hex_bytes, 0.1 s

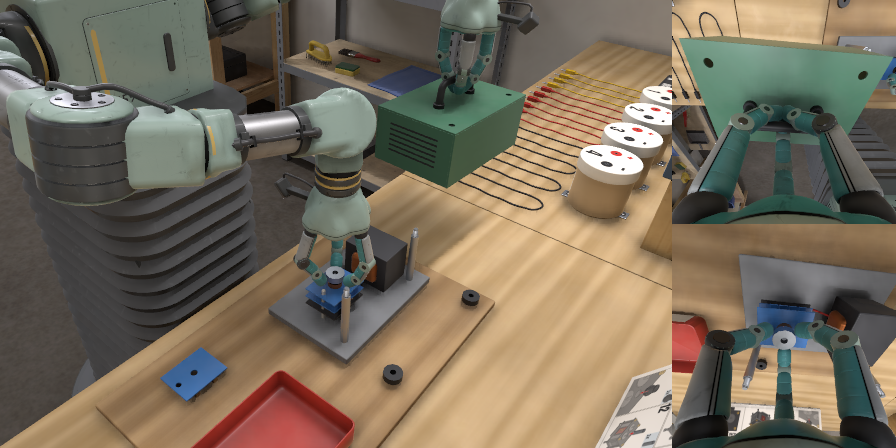R 11 529 591, 0 100 0, 89 0 45, 29, tips 0 -23 146, 19 11 146, -19 11 147. L 206 337 832, 0 100 0, -16 0 -99, 0, tips 0 4 146, 5 -5 146, -5 -4 147. Base. Camera 632, 1 60 80, 100 -2 0

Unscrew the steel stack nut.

800800800800800800EDD8008148007EB7F58008107F6800800800800800800800A9A800800800800800800800800800800800800
